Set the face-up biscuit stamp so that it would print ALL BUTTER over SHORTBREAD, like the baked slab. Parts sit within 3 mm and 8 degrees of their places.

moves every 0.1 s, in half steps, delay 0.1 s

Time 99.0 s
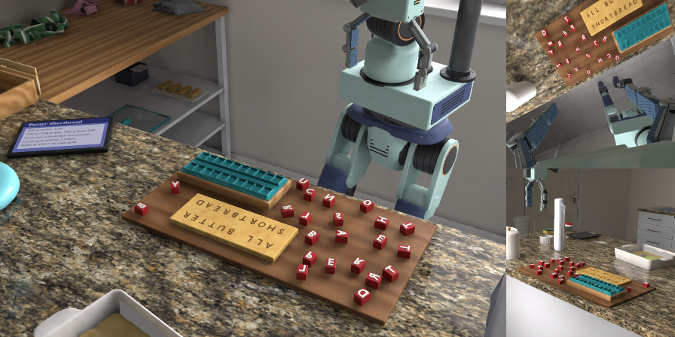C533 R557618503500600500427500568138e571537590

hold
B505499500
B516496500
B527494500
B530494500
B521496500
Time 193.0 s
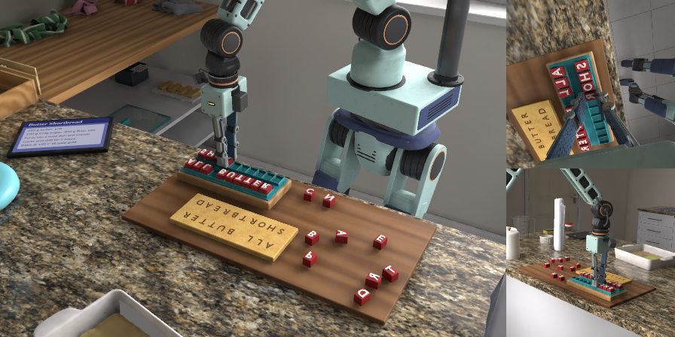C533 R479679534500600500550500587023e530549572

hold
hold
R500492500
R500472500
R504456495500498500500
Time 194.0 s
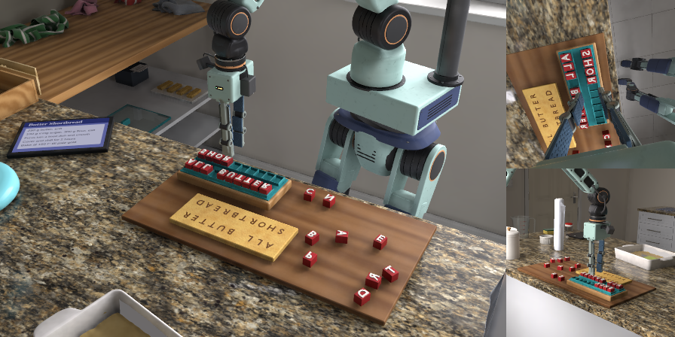C533 R485668527500600500542500591034e538545574

R587500404501464498500
R590500401498464499500
R593500401498462499500
R589500405500462500500
R589500402500462500500
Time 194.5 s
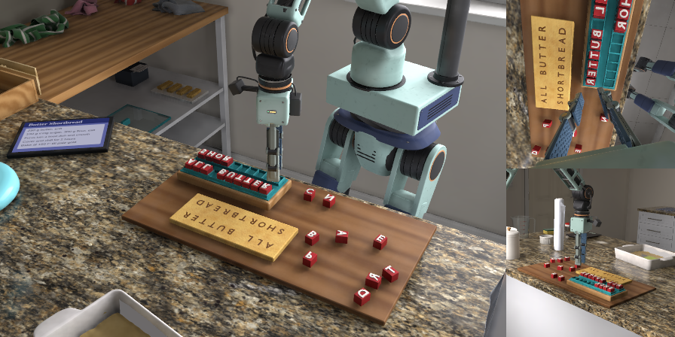C533 R509668502500600500510500600034e542546564

R589500402498464499500e503522452
R590504404498464499500e502528449
R589510405498464499500
R589520402498464499500
R590530401497462500500
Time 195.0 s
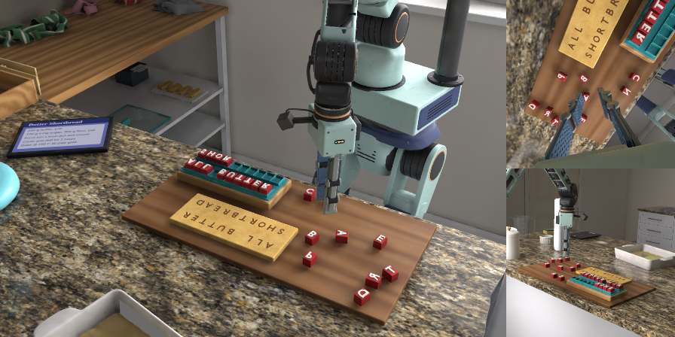C533 R533669475500600501475499597034e544554549

R586538408497464500500
R578540417498468499500
R564538431498474499500
R542528452497482500500
R522516474497490500500
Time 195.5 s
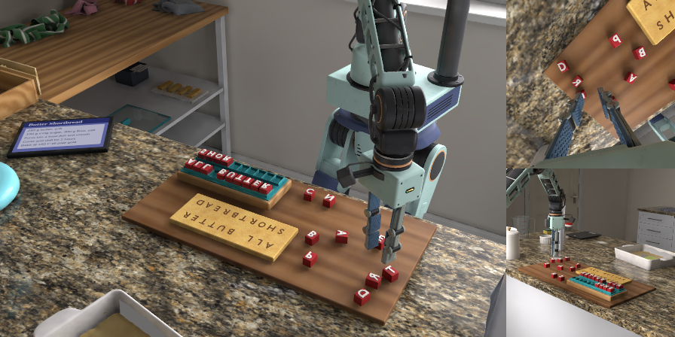C533 R555678451500600501446499584034e550569529

R508506491
R500502497
hold
hold
R499512502
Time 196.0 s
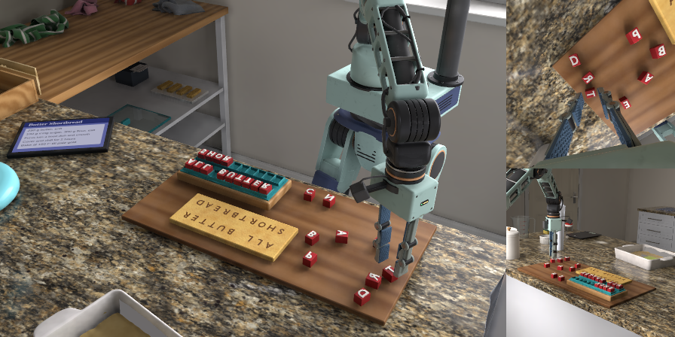C533 R558680447500600500442500582034e551572526

R499522502
R500524500
R500518500
R500508500
hold
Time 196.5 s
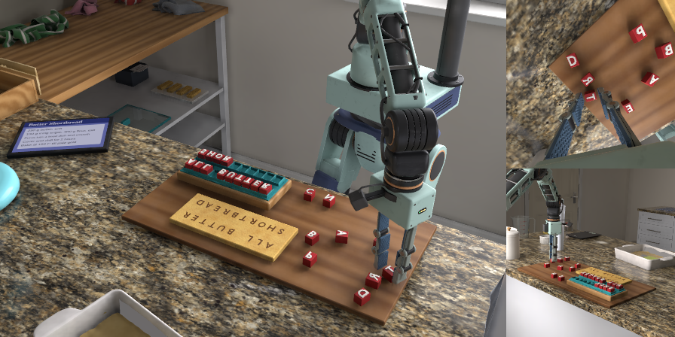C533 R558685448500600500442500582034e551574525

hold
hold
R500500500500500500483
hold
hold
hold
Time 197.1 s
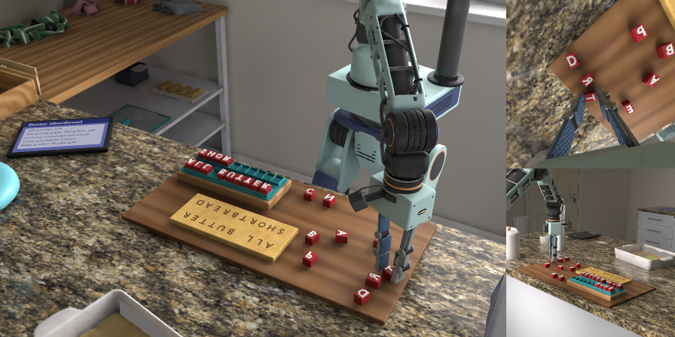C533 R558685448500600500442500582024e551574525

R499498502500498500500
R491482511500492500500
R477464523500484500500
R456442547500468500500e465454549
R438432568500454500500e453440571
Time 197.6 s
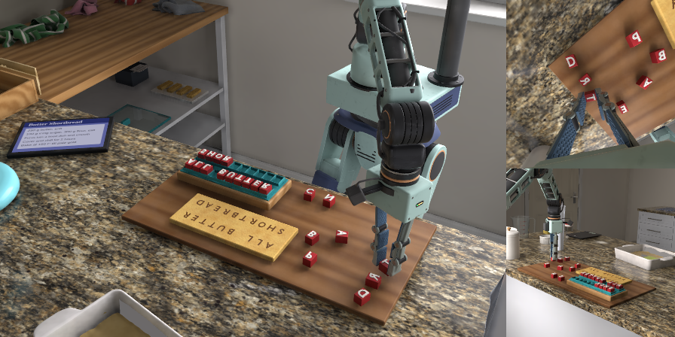C533 R556681450500600500437500578023e549571528

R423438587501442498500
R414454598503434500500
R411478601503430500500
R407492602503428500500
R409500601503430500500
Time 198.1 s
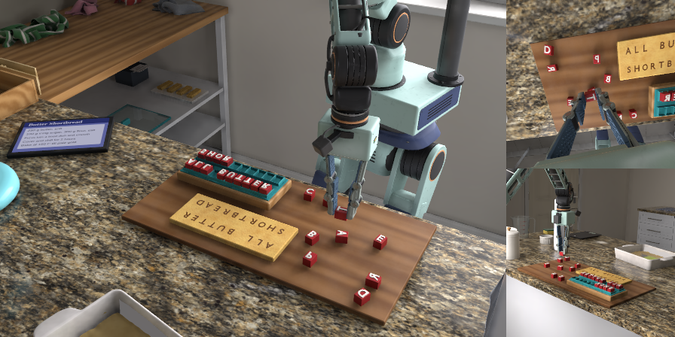C533 R535668473500600499406500533024e538555551

R410500602502430501500e462480579
R410500602502428501500
R410500602502428501500
R410502602503428500500
R409502601503430500500
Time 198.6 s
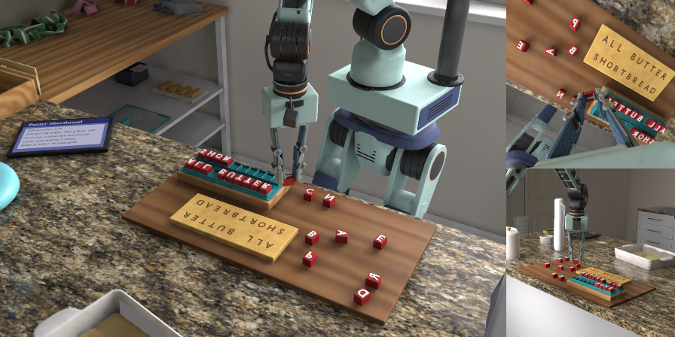C533 R511667501500600499405500468023e529549573

R413506596502432501500
R418512593502434501500e469510569
R431518578502446501500
R451522556500462500500
R472520532502476501500
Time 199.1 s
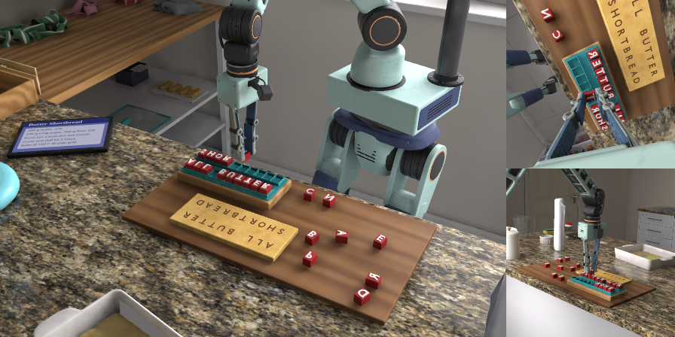C533 R489670526500600499440500420023e521551592

R488514514502490501500
R496508505
hold
R500500500500500500500
hold
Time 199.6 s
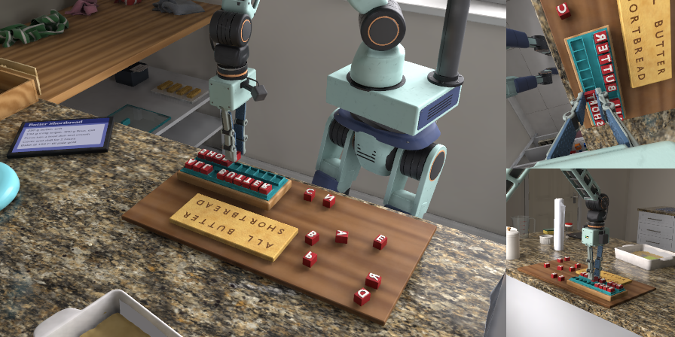C533 R485673531500600500450500414023e519552594

R500502500
R501510498
R501518498500498500500
R501522498
R498520499
R500516500
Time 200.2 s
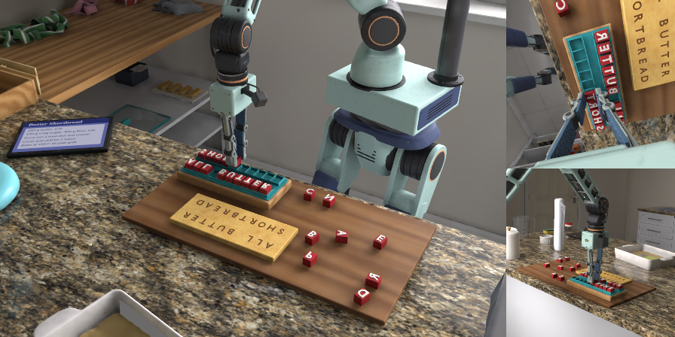C533 R485677531500600500450500413023e517554593

R500512500
hold
hold
R500502500500500500511
hold
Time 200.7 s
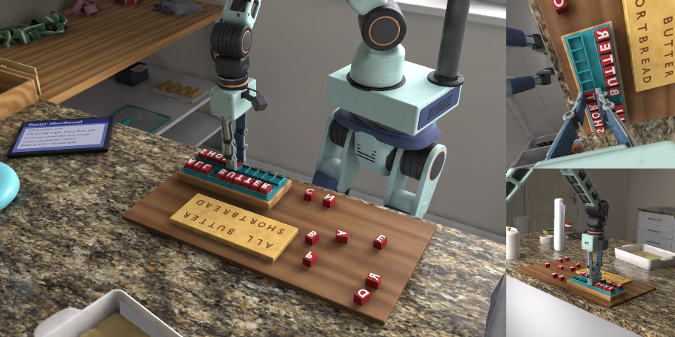C533 R485679531500600500450500413024e516555593

hold
hold
R500496500
R500476500
R500456497
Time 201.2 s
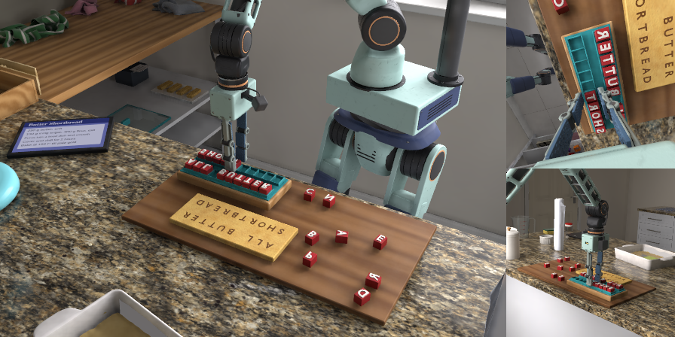C533 R485678531500600500450500413034e516555593

R508446488500502500500
R517450475
R534470453500506500500
R549490429501508498500
R562500411501510498500
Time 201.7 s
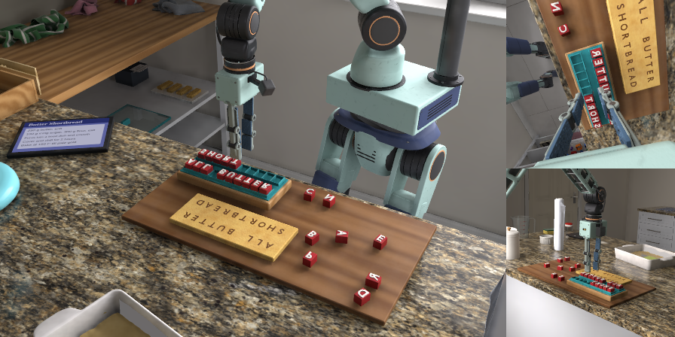C533 R490667523500600500447500415035e522550592

R570504399500510500500
R574508398500510500500e494520428
R574516395499510502500e494528422
R571528395497512500500
R573536396498512499500
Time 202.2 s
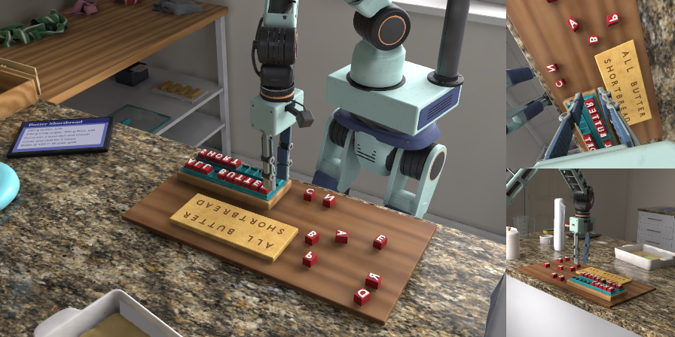C533 R509670495500600501440500420035e521555572

R568540405498510499500
R556540421499508502500
R538532445499506502500
R522520466497504500500
R510510485
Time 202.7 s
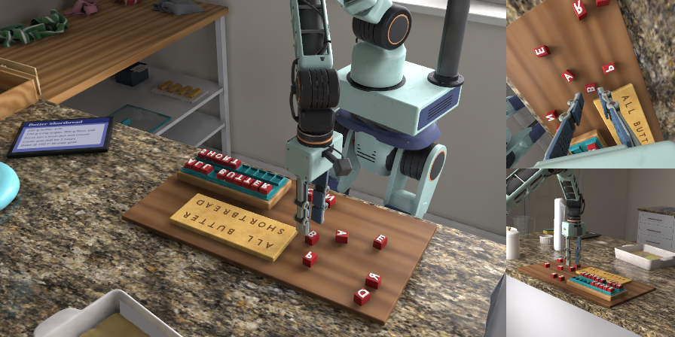C533 R524680474500600501433501426035e522566551

hold
hold
hold
R498510499
R500520497
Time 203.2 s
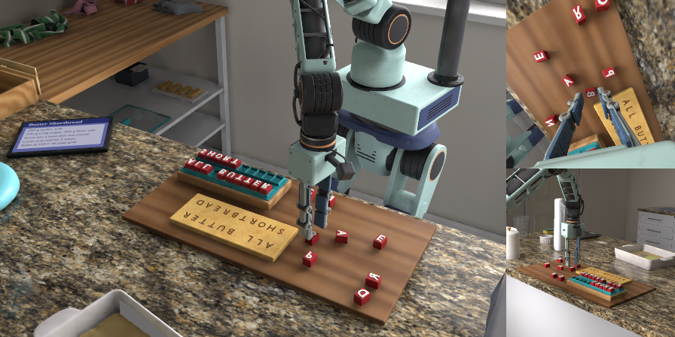C533 R525681473500600500433500426035e523566549

R500522500
R500518500
hold
hold
hold
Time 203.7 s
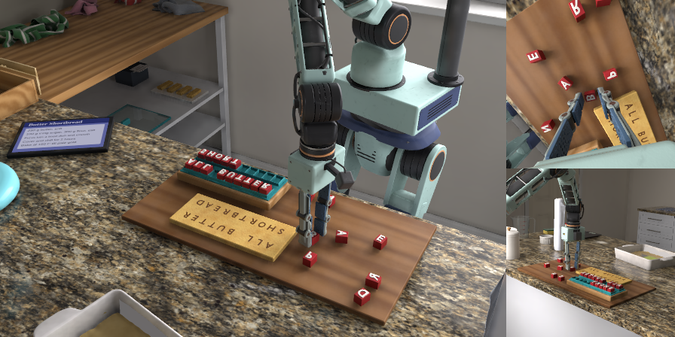C533 R525685473500600500433500426035e522569547

hold
R500500500500500500483
hold
hold
hold
R499498502
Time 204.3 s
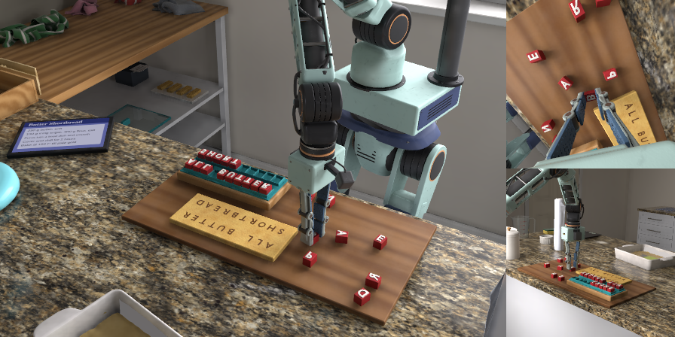C533 R525685473500600500433500426023e522568547

R492484512500498500500
R483464528500496500500
R467442553500494500500
R450432575501492498500
R438440595501490498500e493452595
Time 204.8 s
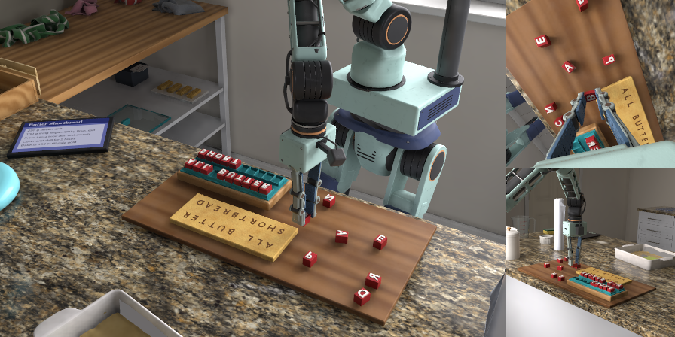C533 R519676481499600499436499423023e522563555

R430456606501490498500e493460598
R426476614501488498500
R428494612503488500500
R429506608503488500500
R431512602502488501500
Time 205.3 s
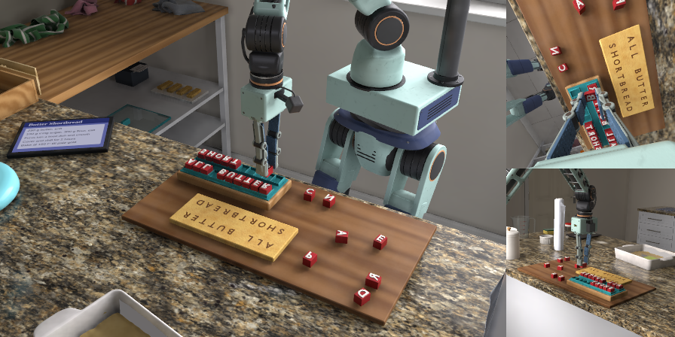C533 R500668511500600500444500417023e522552580

R444518584500490500500
R461520562502494501500
R478518534
R490514515502498501500
R496508505
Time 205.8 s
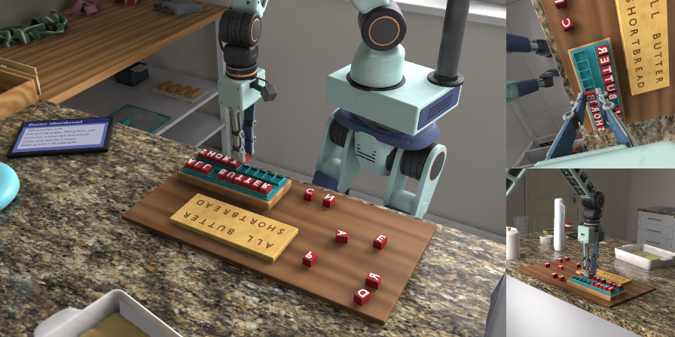C533 R489672528500600500450500414023e521551592

hold
R501500498
hold
R501502498
R501510498
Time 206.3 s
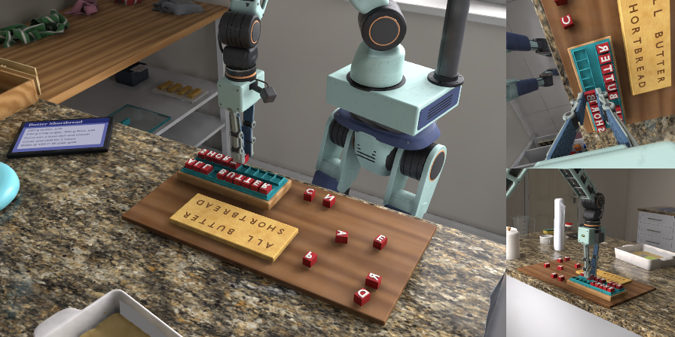C533 R489673528500600500450500413023e521551592

R501520498
R501522498
R500520500e484510500
R500516500
R500514500
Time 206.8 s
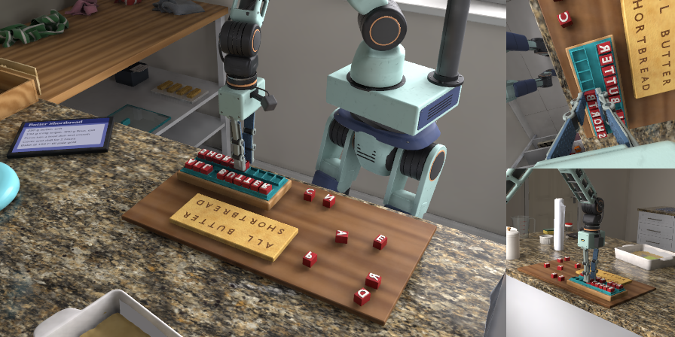C533 R489678528500600500450500413023e518553591

hold
hold
R500502500500500500511
hold
hold
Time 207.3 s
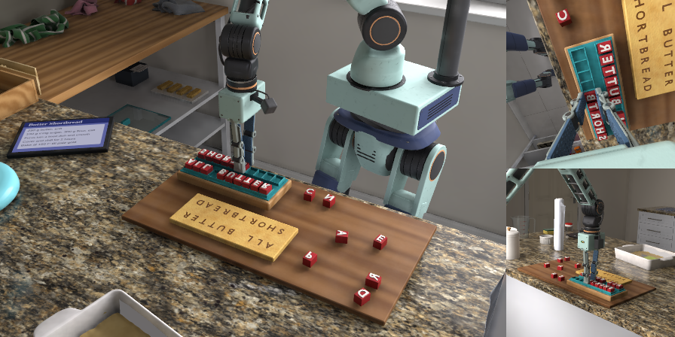C533 R489679528500600500450500413027e517554591

hold
R500496500
R500484500
R501470498500502500500
R508464491500506500500
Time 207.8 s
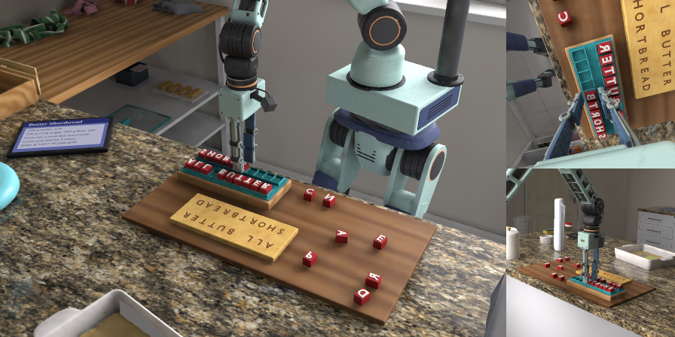C533 R489677528500600500450500413035e517553591

R518466476500514500500
R535478451501526498500
R549494429500536500500
R562500411500546500500
R570500402500552500500
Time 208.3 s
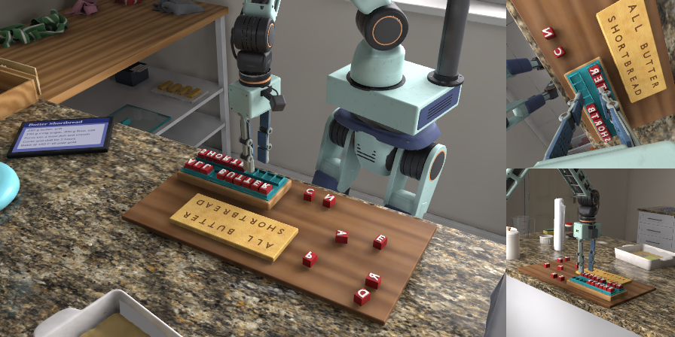C533 R498671516500600500432500427035e522551585

R576500396500554500500
R574500398498554499500
R574500398497554500500e518520425
R574500395499556502500
R573500396500556500500
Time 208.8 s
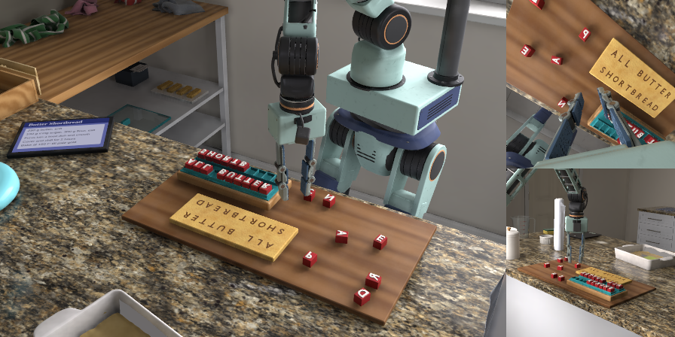C533 R518671487500600500405500470035e527554564

R574500398498554499500
R574500398497554500500
R574500398497556500500
R573508399499554502500
R568520405499550502500
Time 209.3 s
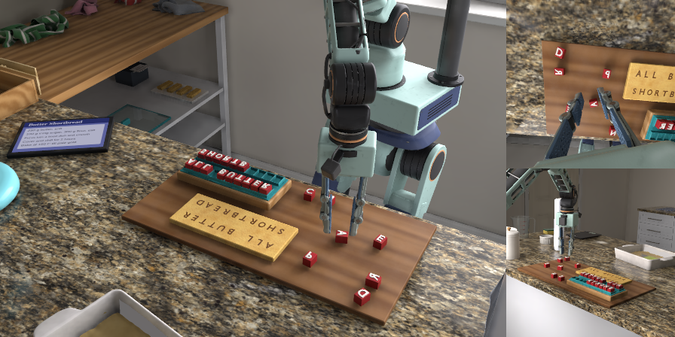C533 R538671459500600501402500522035e536564541

R555532423497540500500
R542536444497530500500
R522532469497518500500e510532474
R509524487497508500500
R500512497
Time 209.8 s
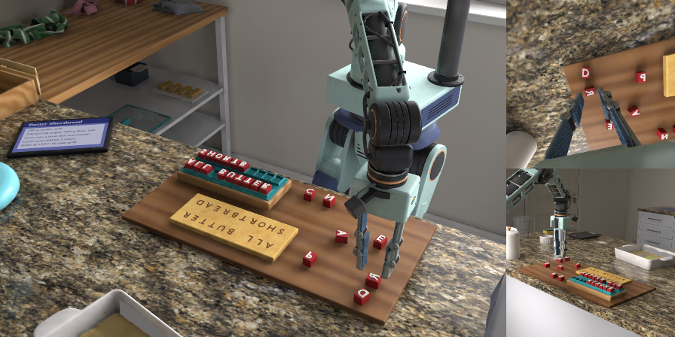C533 R550679443500600501413499549035e546577525

R500504500
hold
hold
R498510499
R498522499
R498524499
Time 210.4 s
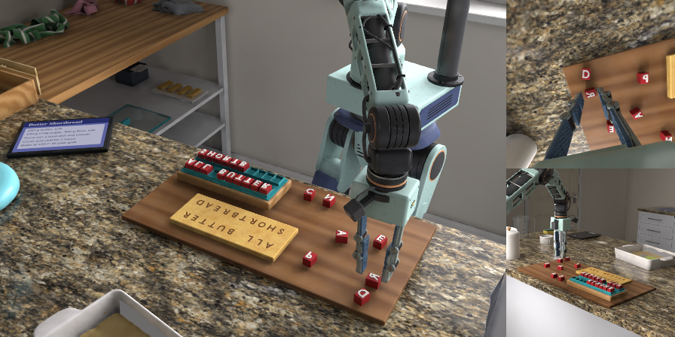C533 R550681443500600500413500549035e545578524

R498516499
R500508500
hold
hold
hold
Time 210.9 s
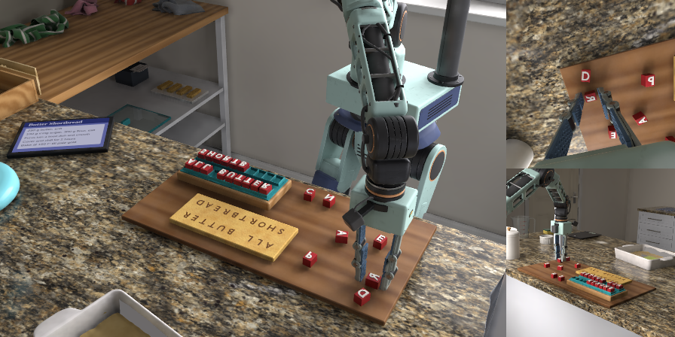C533 R550685443500600500413500549035e545580523

R500500500500500500483
hold
hold
hold
hold
hold
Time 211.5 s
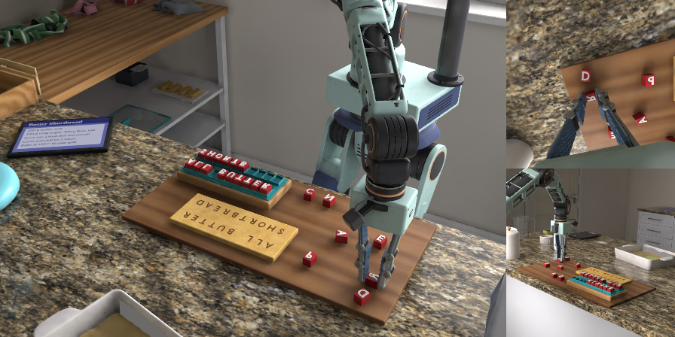C533 R550685443500600500413500549023e545580523

R495492506500498500500
R487474518500490500500
R473452540500478500500
R455434567501464498500
R438432589501452498500
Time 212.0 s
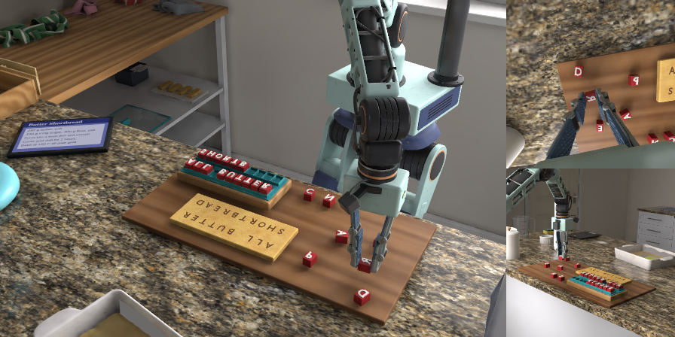C533 R545678449500600499407500538023e543574528

R429446605503444500500
R424466614503438500500e454444598
R421486617503436500500
R418496617503436500500
R422500615503438500500
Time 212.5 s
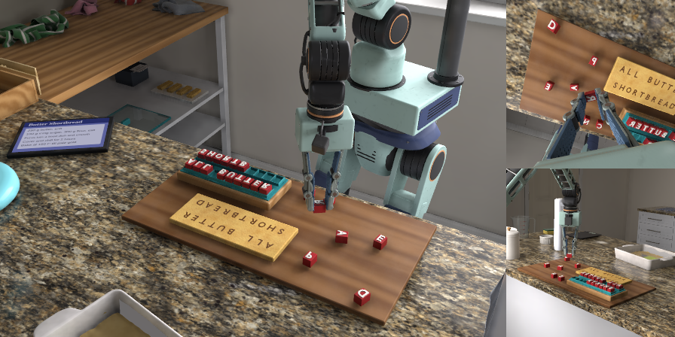C533 R525667479500600499401500483023e532556554

R422502615503438500500
R421500614503436500500
R421502614503436500500e477486586
R425508612503438500500
R434516599500446500500
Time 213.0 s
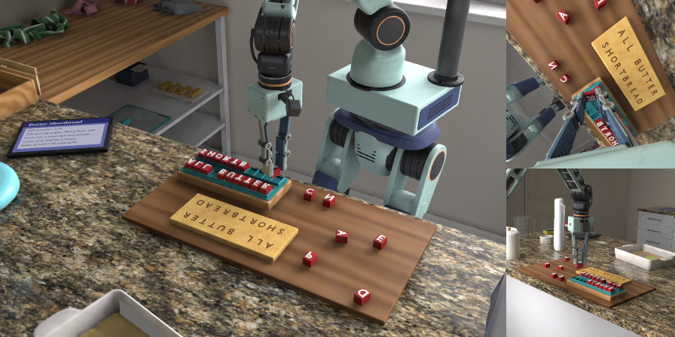C533 R504668510500600500427500431023e526550578

R450522575500460500500
R466522550502472501500
R482518524502486501500
R493510508502494501500
R499504502
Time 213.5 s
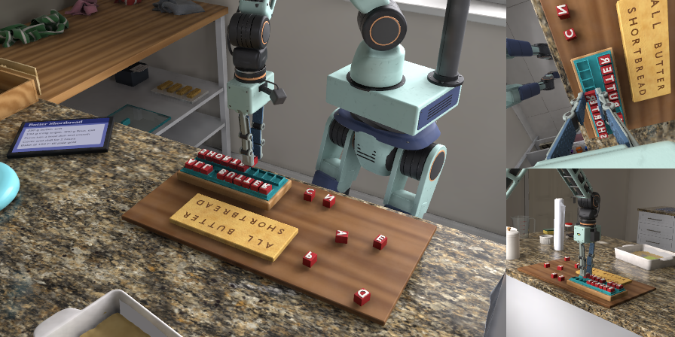C533 R494673525500600500450500414023e522550590

hold
hold
R500510500
R501520498500502500500
R501522498
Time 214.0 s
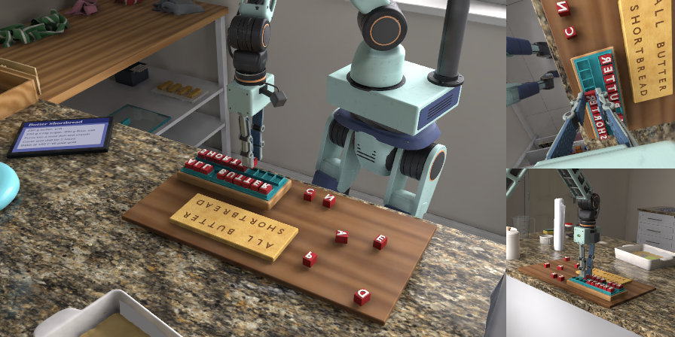C533 R494675525500600500450500413023e522551590

R501520498
R500518500
R500512500
R500506500
hold
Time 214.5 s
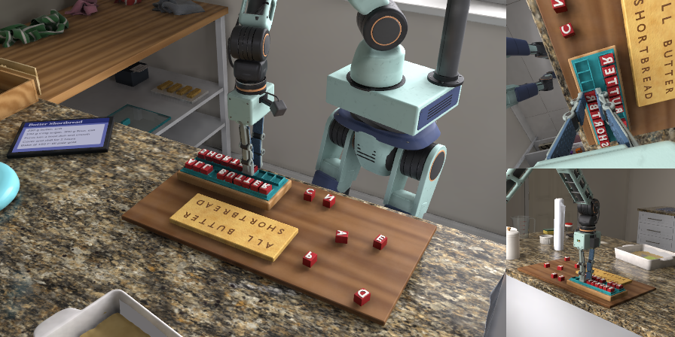C533 R494679525500600500449500414023e519552588

hold
R500502500501500498511
hold
R500502500500500500500
hold
R501488498
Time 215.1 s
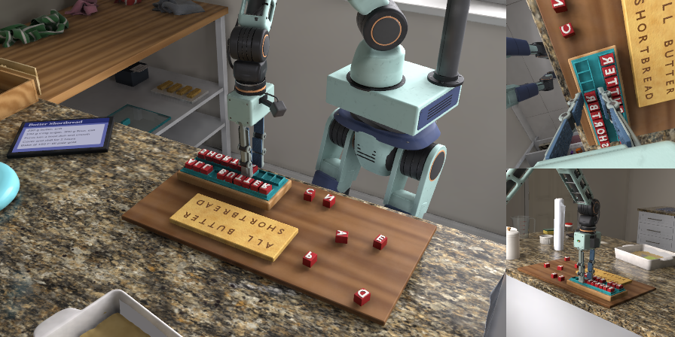C533 R494679525500600500449500414034e519553588

R504466495
R516450485
R536446471500502500500
R560458447500504500500
R583480427500506500500e517496459
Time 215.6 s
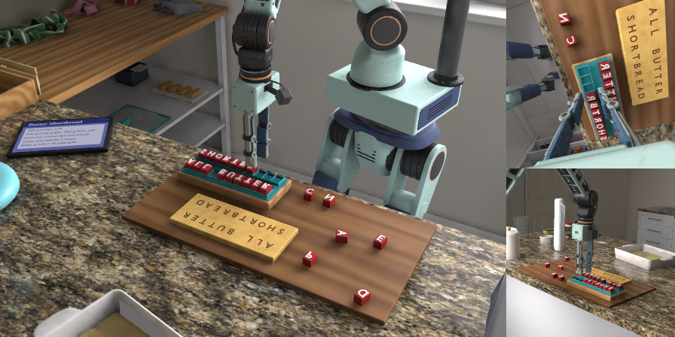C533 R498670522500600500449500414034e525549588

R598496416501506498500
R602502411501506498500
R605506408500508500500
R608512408497508500500
R608522408498506499500
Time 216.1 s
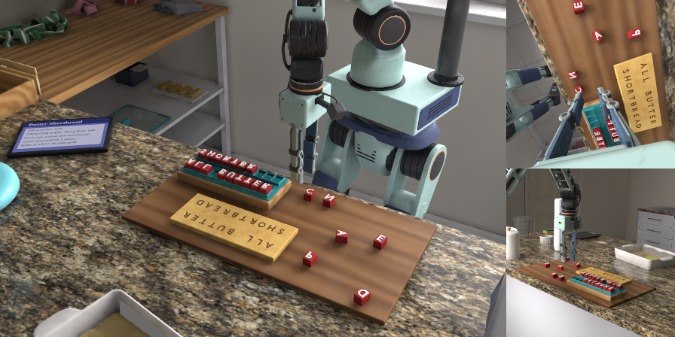C533 R524668499500600501444501417035e529550572

R606532410498506499500
R599540414498506499500
R589540424497506500500e517544417
R567534442497504500500
R544526462
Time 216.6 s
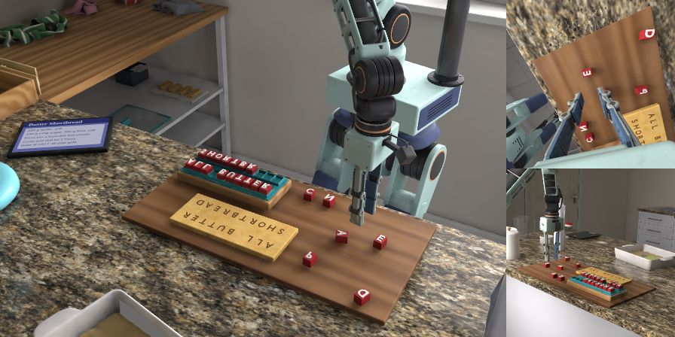C533 R551676475500600501439501421035e533560547

R524516479498502499500
hold
hold
hold
hold
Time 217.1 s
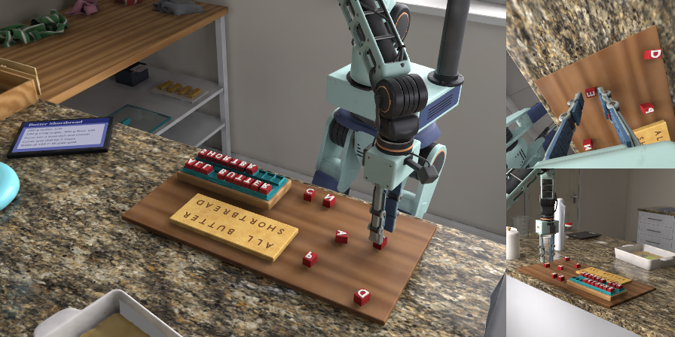C533 R558680470500600501437500422034e535564541

R500512500
R501522498
R501522498
R501516498
R500508500
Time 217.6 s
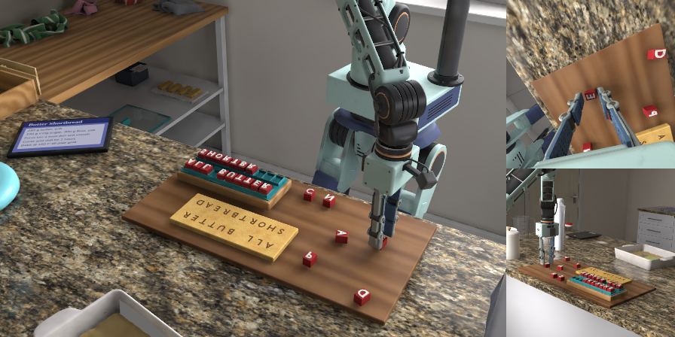C533 R558684470500600500437500422035e535566539

hold
hold
R500500500500500500483
hold
hold
hold
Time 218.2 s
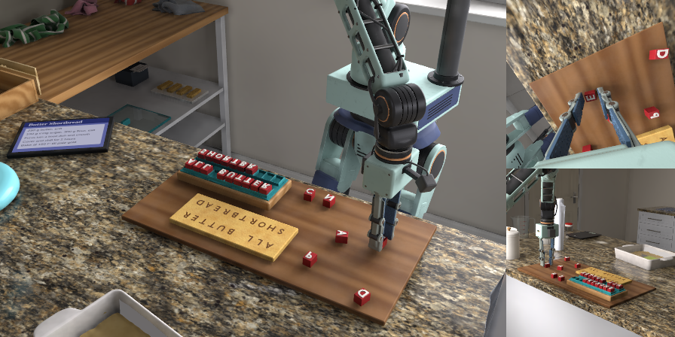C533 R558685470500600500437500422029e535566539

hold
hold
R497496503
R489482509
R477464520500498500500
R456444541500496500500
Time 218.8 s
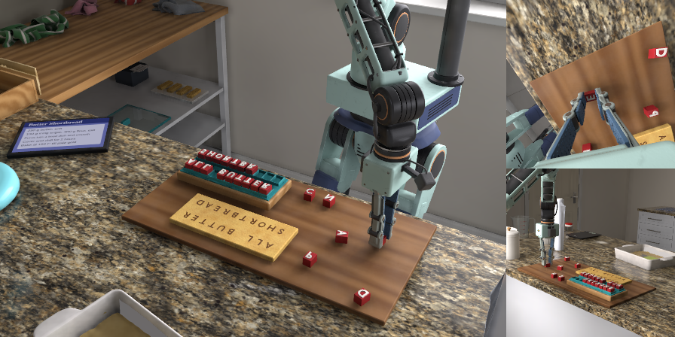C533 R557683470500600500437500422023e535565540

R433432558500494500500
R415438575500494500500
R405454584503494500500
R402478587503494500500e480472586
R401494588503492500500
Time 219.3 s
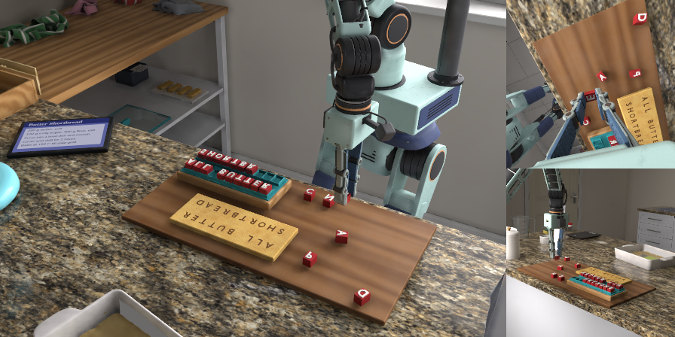C533 R538668487500600499441499419023e531552562

R401500588501492498500
R403500585500494500500
R405506584502494501500
R407512581502494501500
R425520567502494501500
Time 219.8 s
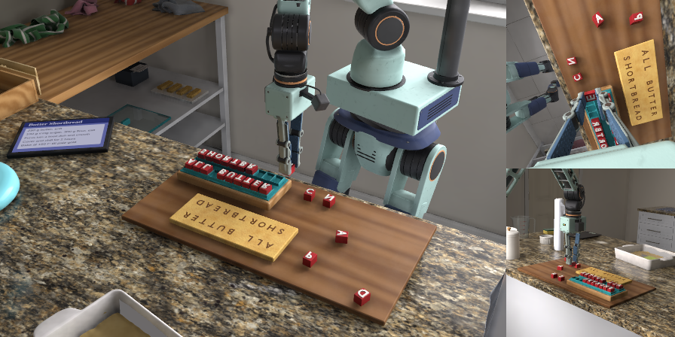C533 R512668511501600499447500415023e528548582

R445522550502496501500
R469520526
R488514511
R497508503
hold
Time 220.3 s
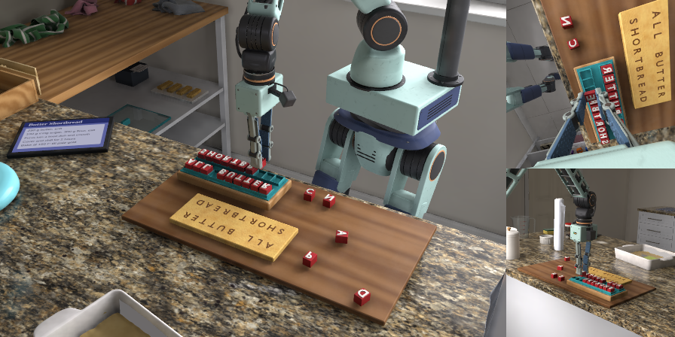C533 R499673523500600500449500414023e524549588

R500500500
hold
R500502500
R500510497500498500500e489508501
R500520497e481512497
R501522498
